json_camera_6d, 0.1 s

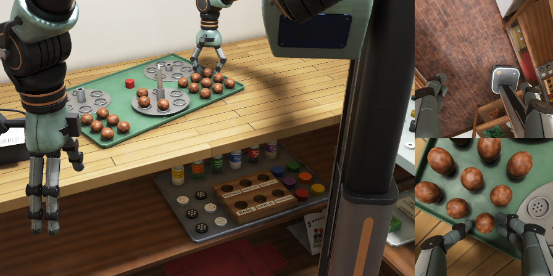R 3 -233 1770, -3 91 42, -96 -13 23, 40, tips 0 -29 145, 12 28 147, -12 29 146. L -217 80 764, 1 85 52, 9 -52 85, 126, tips 0 75 145, 12 -74 147, -12 -74 147. Base. Camera 1620, -1 -85 -52
{"right": {"position": [0.003, -0.233, 1.770], "rotation": [-0.267, 0.395, -0.879, -0.963, -0.134, 0.233], "gripper": 0.040, "thumb": [0.000, -0.029, 0.145], "index": [0.012, 0.028, 0.147], "middle": [-0.012, 0.029, 0.146]}, "left": {"position": [-0.217, 0.080, 0.764], "rotation": [-0.996, -0.043, 0.084, 0.094, -0.522, 0.848], "gripper": 0.126, "thumb": [0.000, 0.075, 0.145], "index": [0.012, -0.074, 0.147], "middle": [-0.012, -0.074, 0.147]}, "base": [0.000, 0.000, 0.000]}

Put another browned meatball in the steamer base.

{"right": {"position": [0.002, -0.229, 1.773], "rotation": [-0.267, 0.399, -0.877, -0.963, -0.134, 0.232], "gripper": 0.021, "thumb": [0.000, -0.018, 0.145], "index": [0.012, 0.016, 0.147], "middle": [-0.012, 0.018, 0.146]}, "left": {"position": [-0.217, 0.080, 0.764], "rotation": [-0.996, -0.044, 0.083, 0.094, -0.523, 0.847], "gripper": 0.126, "thumb": [0.000, 0.075, 0.145], "index": [0.012, -0.074, 0.147], "middle": [-0.012, -0.074, 0.147]}, "base": [0.000, 0.000, 0.000]}
